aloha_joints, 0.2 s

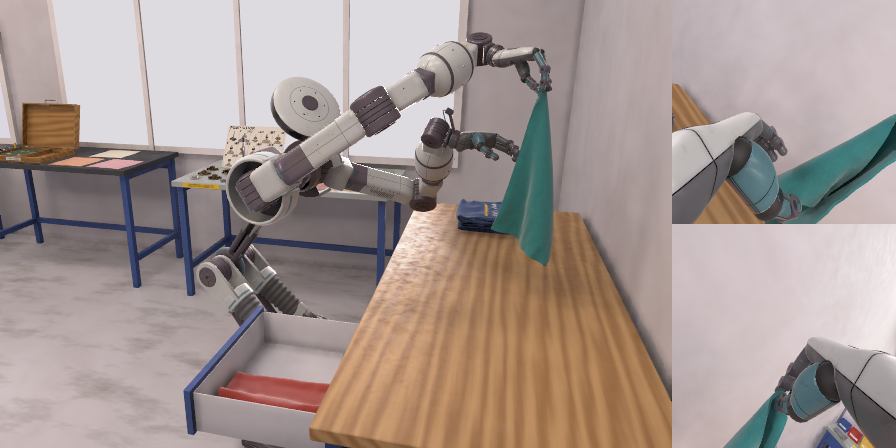R joints 158 3 -88 60 42 -97 71, 911 52 1459, 53 -31 -79, 69 -38 61, 0, tips 21 47 154, 30 67 156, 5 64 154. L joints 98 37 -34 123 21 -91 123, 812 144 1236, 75 -58 -32, -61 -79 -1, 68, tips 22 -14 153, 30 -102 155, 6 -102 155. Torso joints 322. Base. Camera 1033 -1717 1587, -38 87 -31, 92 40 0
[1.706, 0.646, -0.588, 2.145, 0.373, -1.586, 2.141, 0.57, 0.022, -0.014, 0.153, 0.030, -0.102, 0.155, 0.006, -0.102, 0.155, 2.764, 0.060, -1.527, 1.053, 0.738, -1.695, 1.237, 0.00, 0.021, 0.047, 0.154, 0.030, 0.067, 0.156, 0.005, 0.064, 0.154, 0.322, 0.000, 0.000, 0.000]

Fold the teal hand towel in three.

[1.702, 0.637, -0.590, 2.140, 0.359, -1.583, 2.152, 0.57, 0.022, -0.014, 0.153, 0.030, -0.102, 0.155, 0.006, -0.102, 0.155, 2.765, 0.050, -1.531, 1.039, 0.731, -1.694, 1.235, 0.00, 0.026, 0.085, 0.136, 0.028, 0.039, 0.144, 0.007, 0.052, 0.148, 0.322, 0.000, 0.000, 0.000]
